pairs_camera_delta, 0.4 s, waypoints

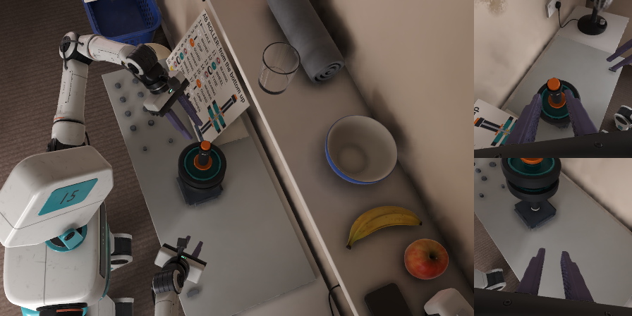R -131 257 1375, 15 -20 97, 91 41 -6, 29. L -127 -84 1311, 43 63 65, -51 76 -40, 42. Base. Camera 1586, 13 -39 -91

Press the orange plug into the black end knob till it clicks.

R: position x=+0 y=+0 z=+0 rotation rx=-0.1 ry=+0.0 rz=+0.0 | L: position x=-75 y=-56 z=+22 rotation rx=+0.1 ry=-0.3 rz=+0.3 grip=+18 | base forward=+0 left=+0 turn_left=+0.0
